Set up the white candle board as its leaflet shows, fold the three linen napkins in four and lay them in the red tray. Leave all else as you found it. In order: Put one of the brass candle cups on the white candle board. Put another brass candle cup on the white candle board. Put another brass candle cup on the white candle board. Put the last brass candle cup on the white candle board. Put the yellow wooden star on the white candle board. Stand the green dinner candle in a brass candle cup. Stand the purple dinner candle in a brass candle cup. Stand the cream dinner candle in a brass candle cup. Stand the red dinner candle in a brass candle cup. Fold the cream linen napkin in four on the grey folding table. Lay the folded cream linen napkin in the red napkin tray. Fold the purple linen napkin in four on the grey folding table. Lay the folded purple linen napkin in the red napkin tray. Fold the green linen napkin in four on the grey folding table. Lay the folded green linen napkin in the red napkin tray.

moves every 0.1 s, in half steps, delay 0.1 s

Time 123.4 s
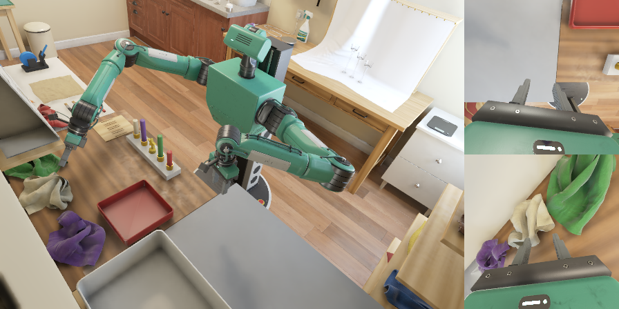C542 R364713445463578450471542586046e400647563 L516691416500600500444500583048e607655412

R496502498479524490497e500502498
R496504498481524491497
R494502500481524491500
R494504500479524490500
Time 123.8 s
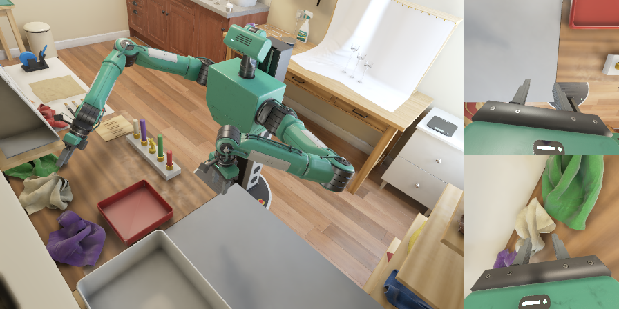C542 R363714444459573445491556582043e400647564 L516691416500600500444500583048e607655412

R496504500479526490500
R496504500479526490500
R494502500479524490500
R494504500479524490500
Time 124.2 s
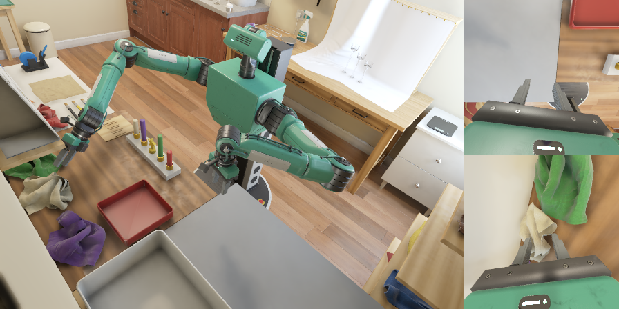C542 R362715444453567442510569572043e399649564 L516691416500600500444500583048e607655412

R494504502479524490497
R494502502479524490500
R494502500479526490500
R494502498479526490500
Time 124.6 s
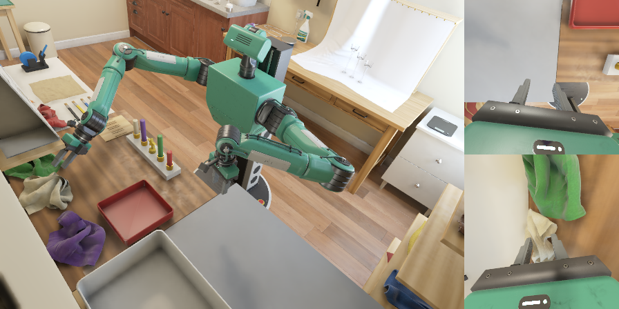C542 R360716444447561441528578556040e398653565 L516691416500600500444500583048e607655412

R494504498481522491500
R487512491486516493500
R477518482492510497500e506524470
R476520478496504500500e509520465
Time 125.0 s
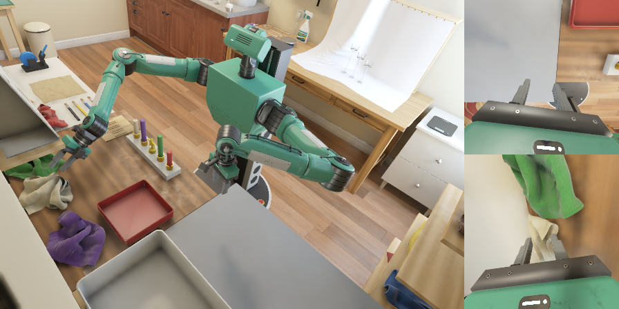C542 R358719441442558442540582542040e397659564 L516691416500600500444500583048e607655412

R477518480e509520467
R483512485e508516475
R489506491
R496502498
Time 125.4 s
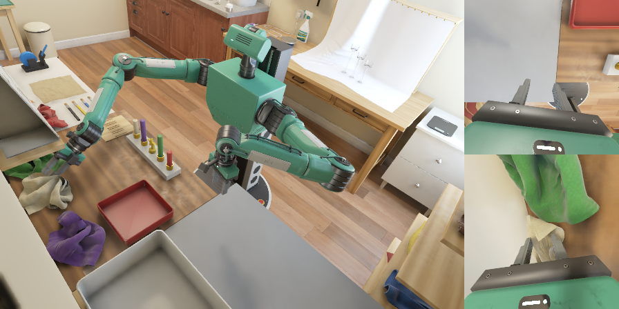C542 R353722437442557442540582540040e399662558 L516691416500600500444500583048e607655412

hold
hold
hold
hold
R504490506504498500500
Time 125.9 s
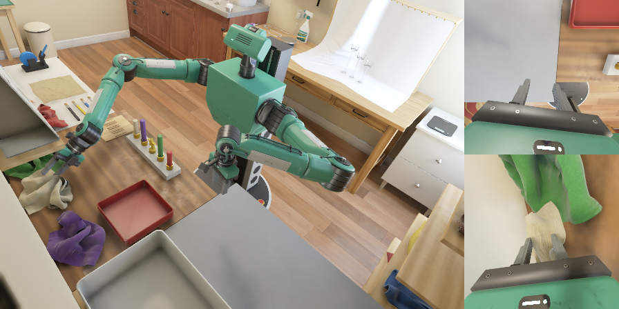C542 R353723437442557442540582540040e399663557 L516691416500600500444500583048e607655412

R509480511512494501500
R513468515518488501500
R515462517522486502500
R513472515524482502500
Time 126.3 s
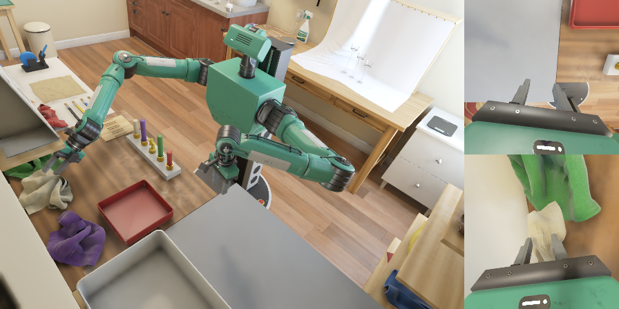C542 R354719438444561444538579549040e400658558 L516691416500600500444500583048e607655412

R509484511524480506500
R503492508521478508500
R504496506519476507500
R502496504519476509500
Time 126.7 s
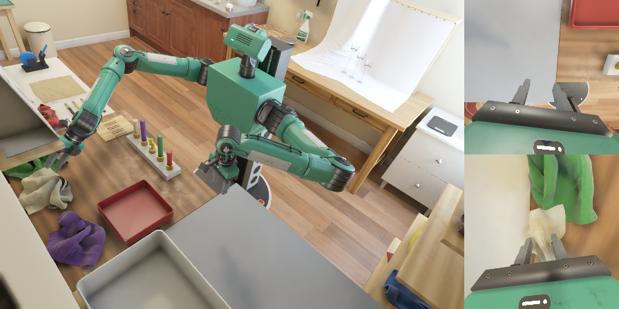C542 R356715440450569448526570567040e400653559 L516691416500600500444500583048e607655412

R502496504519476509503
R502498504517476509500
R502498506517476509500
R500498506519476509500
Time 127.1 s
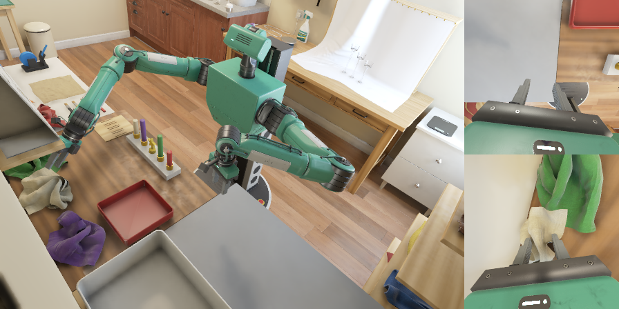C542 R357715441454573449508560579043e401652558 L516691416500600500444500583048e607655412

R502498504519476509500
R502500504519476509500
R500500506519476509500
R502500506517476509500
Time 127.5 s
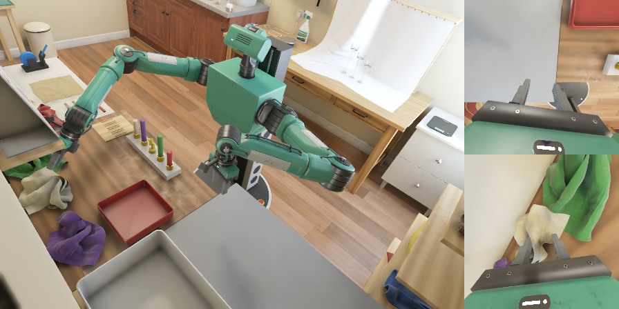C542 R356715441458577452488548587043e401653557 L516691416500600500444500583048e607655412

R502500504517476509500
R500502504519476509500
R500502504519476509503
R500502504519476509500
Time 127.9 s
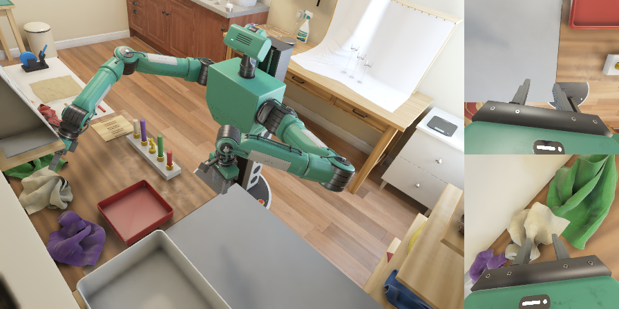C542 R356715442461581456469533589043e402653555 L516691416500600500444500583048e607655412

R500502506519476509500
R500502506518476507500
R500504504518476507500
R498514502518476507500
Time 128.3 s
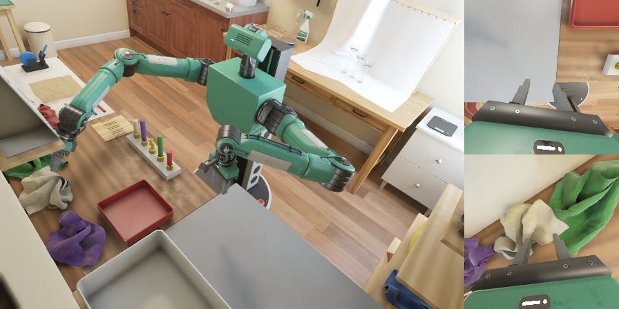C542 R356716443463584461451517585046e403654553 L516691416500600500444500583048e607655412

R498522502518474505500
R498522500516476503500
R498520500512482501500
R498514500508486501500
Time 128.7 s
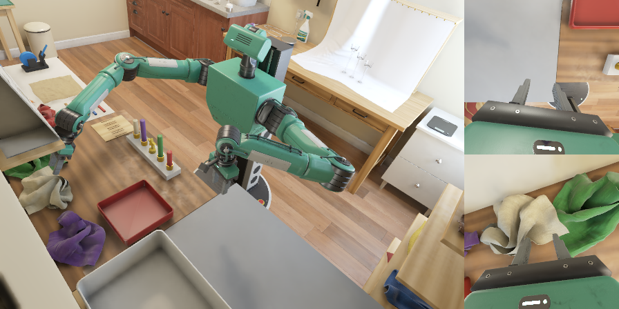C542 R356721442466588466435504576046e404658549 L516691416500600500444500583048e607655412

R500510502506490502500
R500502502
hold
hold
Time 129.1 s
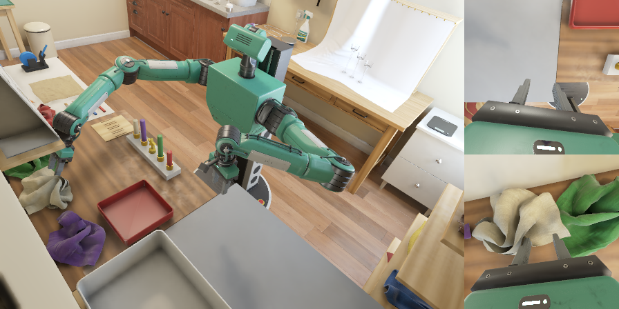C542 R355723442468589468429500571046e404660547 L516691416500600500444500583048e607655412

hold
R502500504
R504502504
R506504504500500500495
R506506504
R506506504
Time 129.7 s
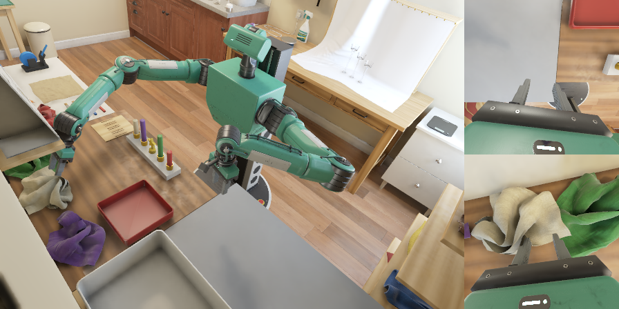C542 R356724442468589468429500571045e404660547 L516691416500600500444500583048e607655412

R506508504
R504508502
R502510502
R502510502e505504490
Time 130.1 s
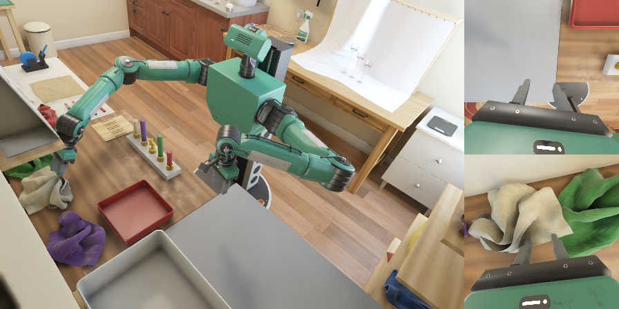C542 R357726442468589468429500571041e404661548 L516691416500600500444500583048e607655412

R502510504
R502508502
R500508502
R500508502
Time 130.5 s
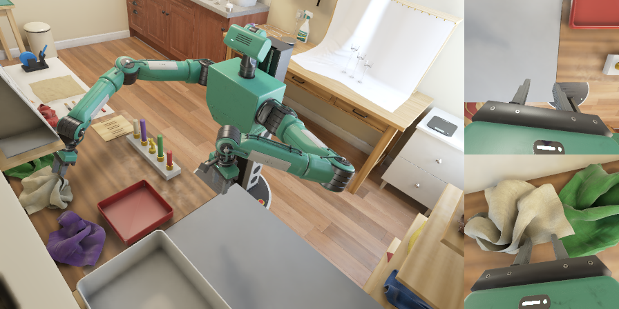C542 R357729442468589468429500571041e404661547 L516691416500600500444500583048e607655412

R502508504
R502506504
R500498502
hold
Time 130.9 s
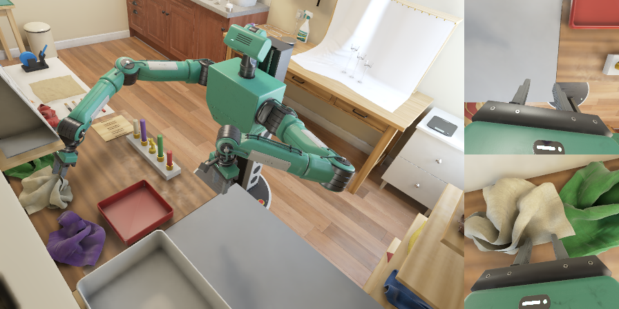C542 R357730442468589468429500571041e404661547 L516691416500600500444500583048e607655412

hold
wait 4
R502500504
R502502504
R502504502
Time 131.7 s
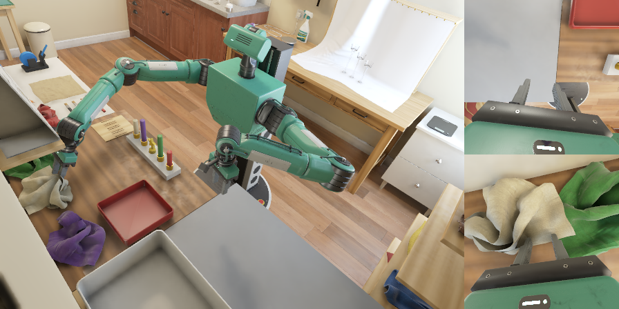C542 R357730442468589468429500571041e404661547 L516691416500600500444500583048e607655412

R502504502500500500492
hold
R500506502
hold
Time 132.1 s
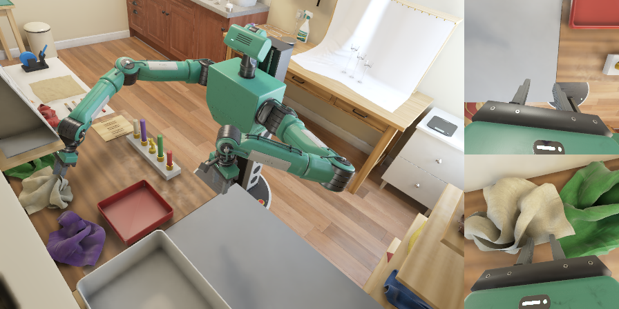C542 R357730442468589468429500571033e404661547 L516691416500600500444500583048e607655412

R500504504
hold
hold
R500506504
hold
R500504504
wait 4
R500506504
hold
hold
R500504504
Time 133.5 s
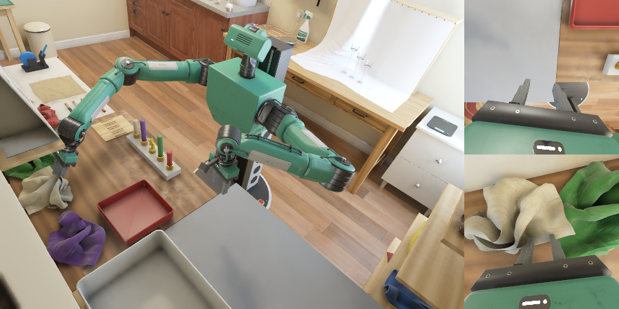C542 R357730442468589467429500571033e404662547 L516691416500600500444500583048e607655412

hold
hold
R500506504
hold
R500504504
hold
hold
R500506504
hold
R500504504
hold
hold
R500506504
hold
hold
R500504504
hold
hold
R500506504
hold
R500504504
hold
hold
R500506504
hold
hold
R500504504
hold
hold
R500506504
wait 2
R500504504502500498492
hold
R500506502500500500500
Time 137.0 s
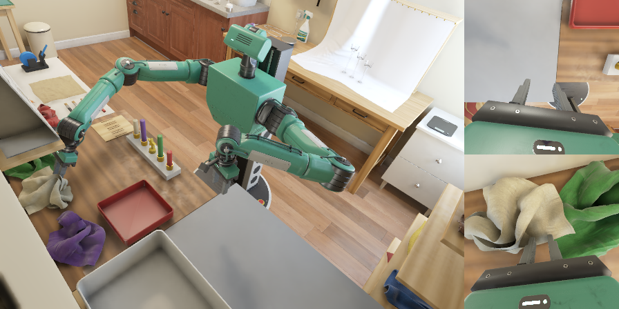C542 R357730442468589468429500571025e404662547 L516691416500600500444500583048e607655412

hold
hold
R500504502
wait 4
R500506504
hold
R500504502
hold
hold
R500506504
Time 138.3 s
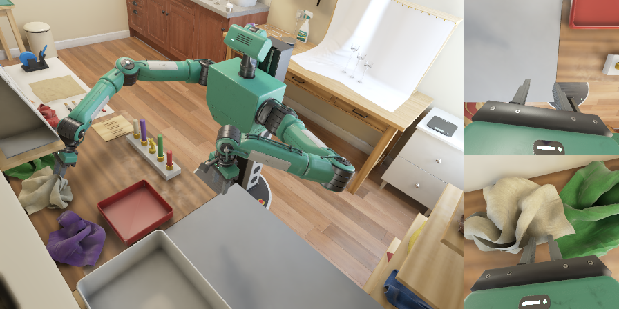C542 R357730442468589468429500571025e404662547 L516691416500600500444500583048e607655412

hold
hold
R500504502
hold
hold
R500506504
hold
hold
hold
R500504504
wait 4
R500506502
hold
hold
R500504504
hold
hold
R500506504
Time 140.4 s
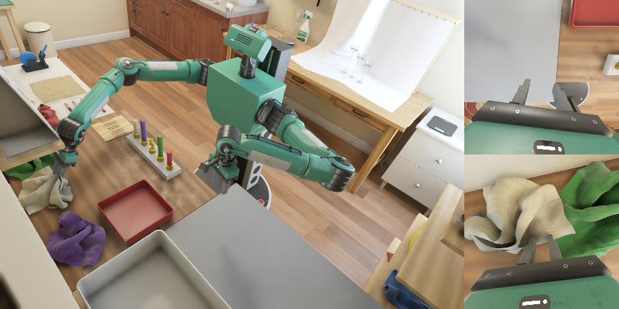C542 R357730442468589468429500571025e404662547 L516691416500600500444500583048e607655412

hold
hold
R500504504
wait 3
R500506502
hold
R500504504
hold
hold
R500506504
hold
R500504504500500500492
hold
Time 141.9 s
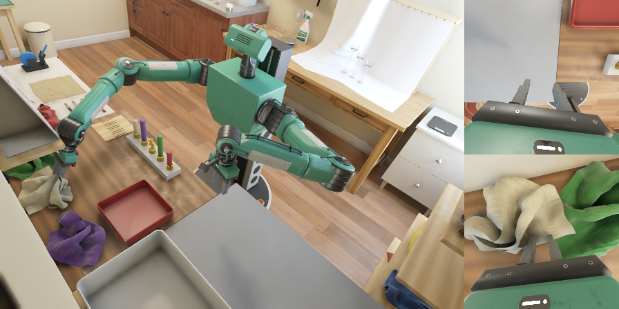C542 R357730442468589467429500571025e404662547 L516691416500600500444500583048e607655412

hold
R500506504
hold
hold
R500504502
hold
R500506504
hold
hold
R500504504
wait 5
R500506504
hold
hold
hold
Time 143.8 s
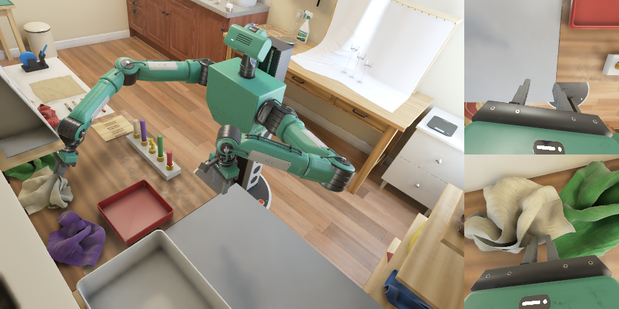C542 R357730442468589467429501571017e404662547 L516691416500600500444500583048e607655412

R500504504
hold
hold
hold
hold
hold
R500506504
hold
hold
hold
R500504504
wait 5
R500506504
hold
hold
R500504504
hold
hold
R500506504
hold
R500504504
hold
hold
hold
hold
R500506504502500500492
hold
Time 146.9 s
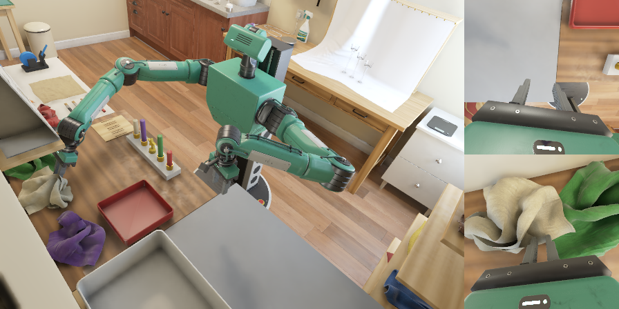C542 R357730442468589467429501571017e404662547 L516691416500600500444500583048e607655412

R500504504
hold
R500506504500500500495
R500506504500500500495
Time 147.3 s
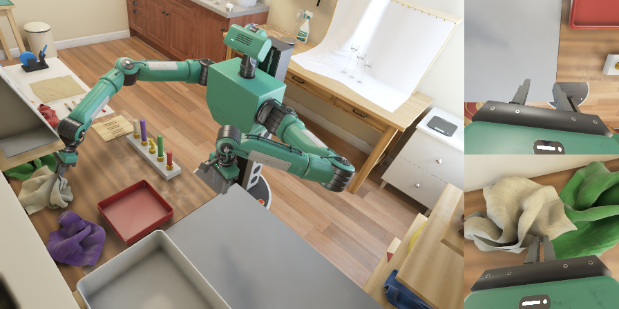C542 R357730442468589468429500571009e404662547 L516691416500600500444500583048e607655412

hold
R500504502
hold
hold
R500506504
hold
R500504504
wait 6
R500506504
hold
hold
R500504504
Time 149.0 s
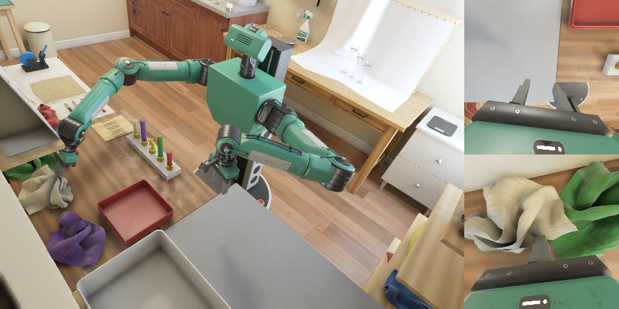C542 R357730442468589468429500571000e404662547 L516691416500600500444500583048e607655412

hold
hold
hold
hold
hold
R500506504
hold
R500504504
hold
hold
hold
hold
hold
R500506504
hold
R500504504
hold
hold
hold
hold
hold
R500506504
hold
hold
R500504504
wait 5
R500506504
hold
R500504504
hold
hold
R502500504
R502494504
R502486506
R503478508
R505474508
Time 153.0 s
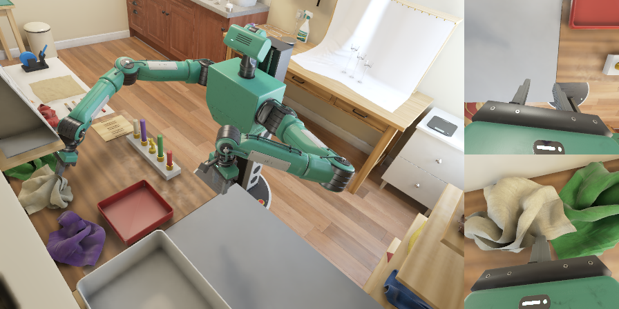C542 R357729442468589468429500571000e404661548 L516691416500600500444500583048e607655412

R505474508
R506478506
R504482506
R504486504
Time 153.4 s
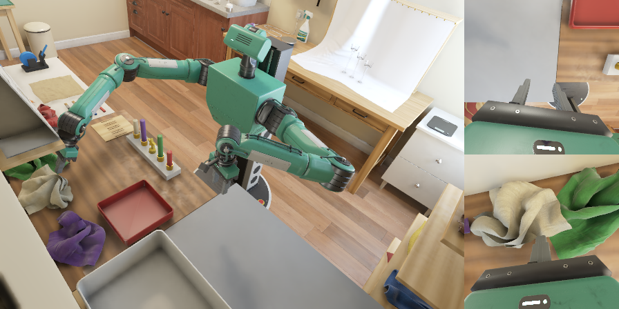C542 R358724444468589468429500571000e403658550 L516691416500600500444500583048e607655412

R502488504
hold
hold
hold
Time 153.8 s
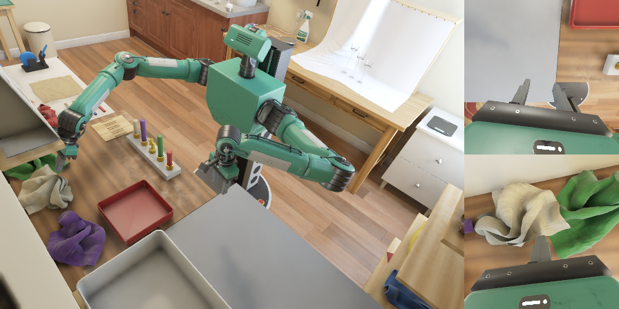C542 R359722444468589468429500571000e403657550 L516691416500600500444500583048e607655412

R502488502500500500518
R502476502500502500540
R500466498498504500538
R497468492496510500522
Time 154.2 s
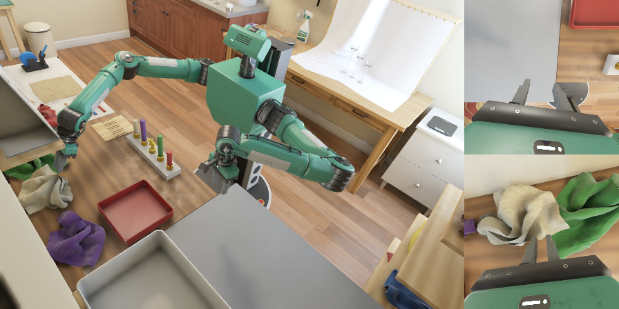C542 R359719444468589468430500571030e404656550 L516691416500600500444500583048e607655412

R493480485492518497500
R490490479488526497504
R488498477486530499500
R488500477486532499505
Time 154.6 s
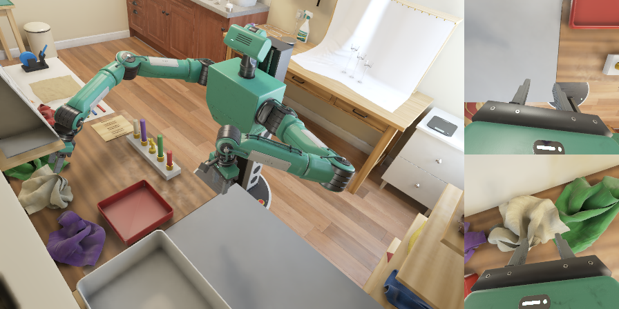C542 R357715440465588467439505579056e406655547 L516691416500600500444500583048e607655412

R488502479486532499500
R490506479486528499500
R489520483490520499500
R489532487494512500500
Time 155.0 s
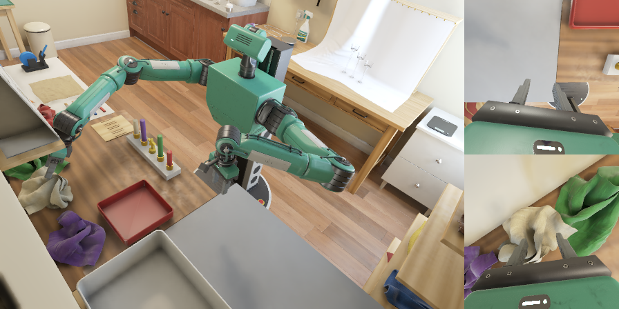C542 R354716435458585467460515590061e409657541 L516691416500600500444500583048e607655412

R493538491
R494536496
R498526500
R500516500
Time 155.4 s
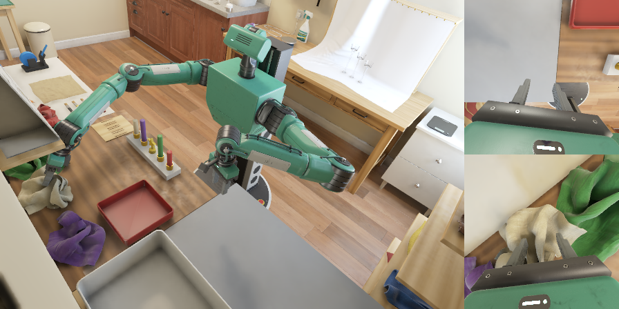C542 R352724432457584468465517592061e411663536 L516691416500600500444500583048e607655412

hold
R502502504
hold
R500498504
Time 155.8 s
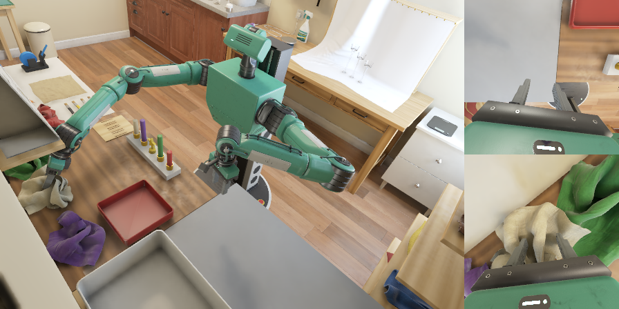C542 R352727432457584468464517592061e411665536 L516691416500600500444500583048e607655412

hold
hold
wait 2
R502498504500500500460
R502498504500500500460
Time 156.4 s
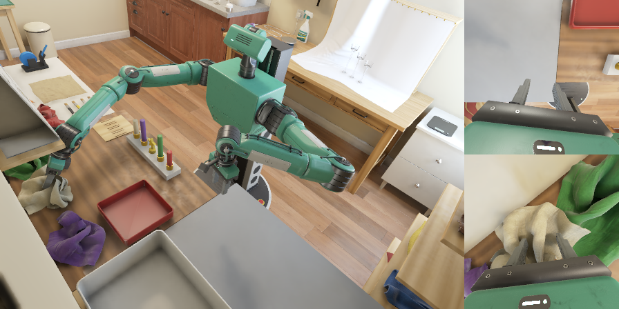C542 R352727432457584468464517592061e411665536 L516691416500600500444500583048e607655412

R500498504500500500460
R500498502500500500473
R502498502
hold
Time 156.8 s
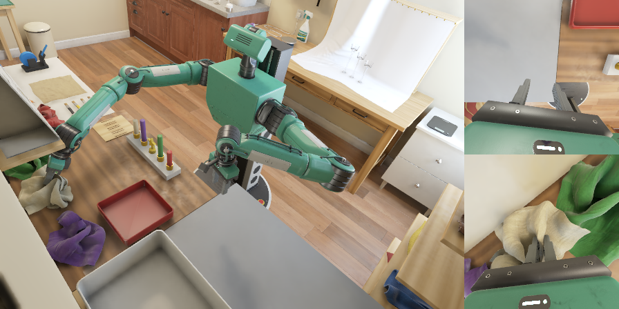C542 R352727432457584468464517592002e411665535 L516691416500600500444500583048e607655412

hold
hold
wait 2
R505486508
R511474515
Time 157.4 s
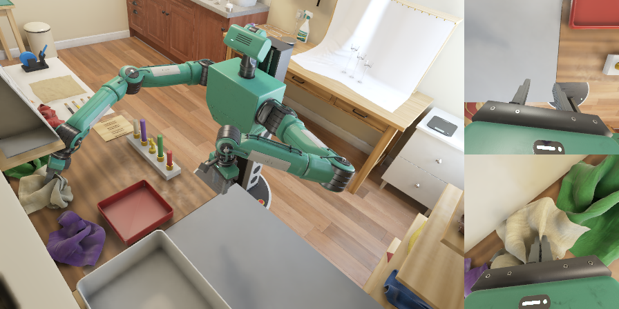C542 R352727432457584468464517592002e411665535 L516691416500600500444500583048e607655412

R517462519
R520452524
R526448526e492454527
R528446526500500500500
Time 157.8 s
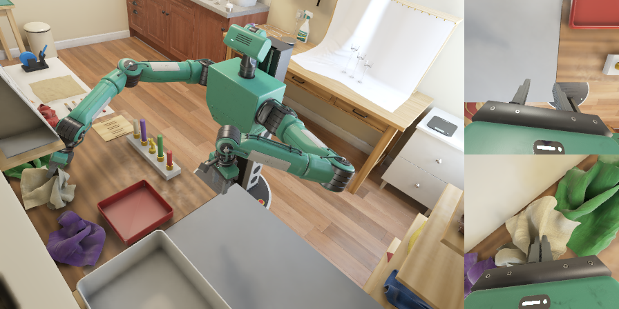C542 R355719435457584468464517592002e408658541 L516691416500600500444500583048e607655412

R532448524
R534450523
R539452521
R539452521
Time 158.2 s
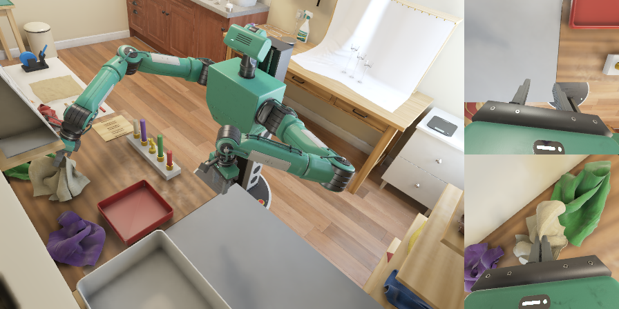C542 R362708440456584467464517592002e407647548 L516691416500600500444500583048e607655412

R541452521
R541452521
R541454521
R541454519
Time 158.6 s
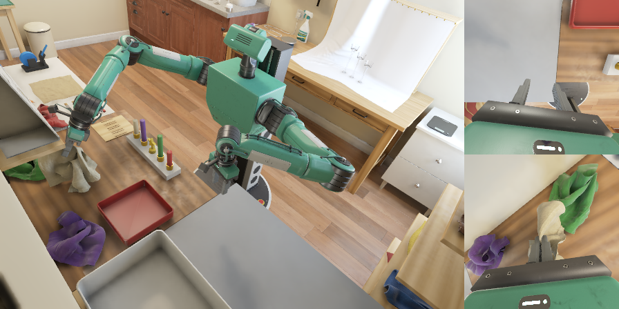C542 R371698444456584467464517592002e407639554 L516691416500600500444500583048e607655412

R535458519
R529466516
R521476512
R513484509
